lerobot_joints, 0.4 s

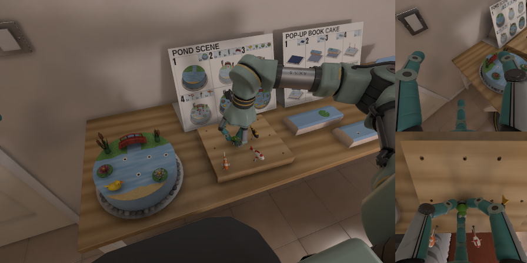R joints 87 53 -93 108 -126 103 -36, 471 -282 64, 1 0 -100, -52 -85 -1, 22, tips 0 -17 146, 18 11 147, -16 9 146. L joints 41 85 -19 135 -113 57 -64, 465 294 309, 76 -46 -47, -36 -89 28, 142, tips 0 82 147, 71 -41 147, -71 -41 147. Torso joints 373. Base. Head -19 46. Camera 102 -25 549, 65 -22 -72, -32 -95 0
{"right_j1.pos": 87.5, "right_j2.pos": 53.5, "right_j3.pos": -93.1, "right_j4.pos": 108.2, "right_j5.pos": -125.5, "right_j6.pos": 102.7, "right_j7.pos": -35.5, "right_grip.pos": 15, "right_thumb_x.pos": 0.0, "right_thumb_y.pos": -17.4, "right_thumb_z.pos": 146.3, "right_index_x.pos": 17.9, "right_index_y.pos": 10.6, "right_index_z.pos": 146.6, "right_middle_x.pos": -15.8, "right_middle_y.pos": 9.2, "right_middle_z.pos": 145.7, "left_j1.pos": 41.1, "left_j2.pos": 85.2, "left_j3.pos": -18.7, "left_j4.pos": 134.6, "left_j5.pos": -113.2, "left_j6.pos": 57.5, "left_j7.pos": -64.1, "left_grip.pos": 100, "left_thumb_x.pos": 0.0, "left_thumb_y.pos": 82.0, "left_thumb_z.pos": 146.6, "left_index_x.pos": 71.1, "left_index_y.pos": -41.0, "left_index_z.pos": 146.5, "left_middle_x.pos": -71.1, "left_middle_y.pos": -41.0, "left_middle_z.pos": 146.5, "t1.pos": 373.5, "forward.pos": 0.0, "left.pos": 0.0, "turn_left.pos": 0.0, "pan.pos": -18.7, "tilt.pos": 46.1}

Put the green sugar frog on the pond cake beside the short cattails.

{"right_j1.pos": 90.3, "right_j2.pos": 53.6, "right_j3.pos": -92.7, "right_j4.pos": 108.4, "right_j5.pos": -124.4, "right_j6.pos": 105.5, "right_j7.pos": -35.9, "right_grip.pos": 5, "right_thumb_x.pos": 0.0, "right_thumb_y.pos": -8.8, "right_thumb_z.pos": 142.3, "right_index_x.pos": 5.2, "right_index_y.pos": 3.2, "right_index_z.pos": 140.6, "right_middle_x.pos": -7.2, "right_middle_y.pos": 4.9, "right_middle_z.pos": 141.7, "left_j1.pos": 41.1, "left_j2.pos": 85.3, "left_j3.pos": -18.7, "left_j4.pos": 134.6, "left_j5.pos": -113.2, "left_j6.pos": 57.4, "left_j7.pos": -64.0, "left_grip.pos": 100, "left_thumb_x.pos": 0.0, "left_thumb_y.pos": 82.0, "left_thumb_z.pos": 146.6, "left_index_x.pos": 71.1, "left_index_y.pos": -41.0, "left_index_z.pos": 146.5, "left_middle_x.pos": -71.1, "left_middle_y.pos": -41.0, "left_middle_z.pos": 146.5, "t1.pos": 373.5, "forward.pos": 0.0, "left.pos": 0.1, "turn_left.pos": 0.0, "pan.pos": -18.7, "tilt.pos": 46.1}
